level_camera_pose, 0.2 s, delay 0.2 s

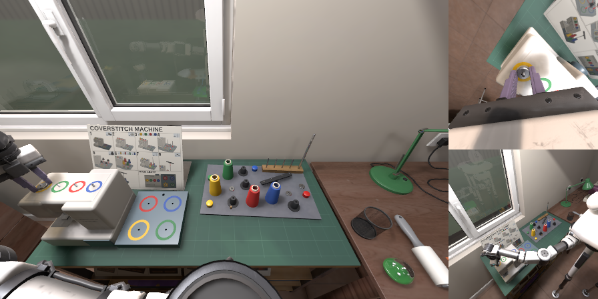R -586 427 310, 1 100 0, 59 -1 81, 26. Base. Head 0 42. Camera 659, 0 67 74, 100 0 0
R354607327501600500559499581026 B500500500 E500500

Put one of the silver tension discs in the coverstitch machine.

R354607327501600500559499581038
